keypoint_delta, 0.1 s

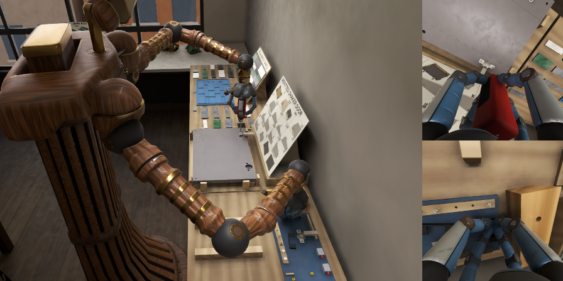R 314 1059 977, -1 98 18, 71 -11 69, 6, tips 0 -13 178, 11 -1 178, 0 12 178, -10 0 178. L 162 892 1554, -1 100 -2, -97 -1 24, 35, tips 0 30 176, 27 -2 176, -1 -25 176, -27 1 176. Base. Camera 1097, 0 57 82, 100 1 0

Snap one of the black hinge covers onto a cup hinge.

R500505504505499505496500496t500502499i496501498m500496498r503501498 L500499500514500496485499504t500476486i467500479m501530482r533501479 B500500500
